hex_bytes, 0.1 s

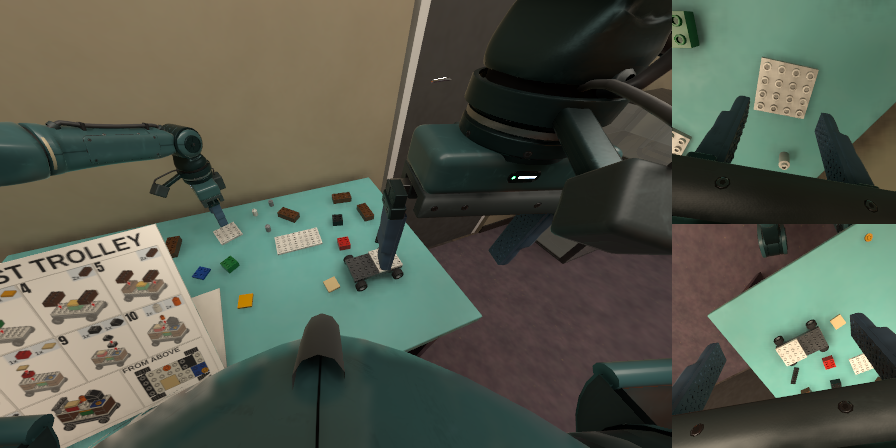R 110 182 137, 0 100 0, -100 0 -5, 110. L -323 421 445, -1 100 -1, -65 0 76, 59. Base. Head -3 46. Camera 501, 0 72 70, 100 0 0

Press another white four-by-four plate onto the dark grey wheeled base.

800800800800800800000806808858800800800775800800800800800
